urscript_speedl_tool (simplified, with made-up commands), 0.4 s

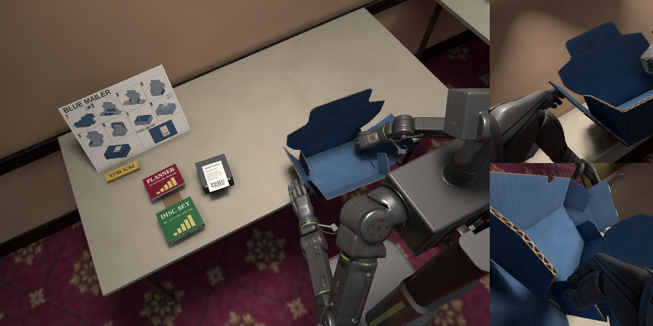R 344 1308 796, -8 93 35, -98 -1 -20, 0, tips 12 33 103, 17 42 105, 2 41 103, -10 42 101, -24 40 91. L 104 1275 583, 2 69 72, 31 68 -67, 81, tips 13 26 94, 18 -108 90, 3 -105 95, -11 -105 93, -24 -101 75. Base. Camera 2112, -8 87 49, 100 9 0

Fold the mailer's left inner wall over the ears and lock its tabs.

right: speedl(in_tool([0.008, -0.002, 0.013, 0.00, 0.00, 0.00]), a=5)
right: rq_move(255)
right: set_thumb([0.000, 0.000, 0.000])
right: set_index([0.001, 0.005, 0.003])
right: set_middle([0.000, 0.003, 0.000])
right: set_ring([0.000, 0.000, 0.000])
right: set_little([0.000, 0.000, 0.000])
left: speedl(in_tool([0.042, 0.003, 0.005, 0.06, 0.01, -0.32]), a=5)
left: rq_move(0)
left: set_thumb([0.000, 0.000, 0.000])
left: set_index([0.001, 0.004, 0.005])
left: set_middle([0.000, 0.000, 0.000])
left: set_ring([0.000, 0.000, 0.000])
left: set_little([0.000, 0.000, 0.000])
set_base([0.000, 0.000, 0.000])
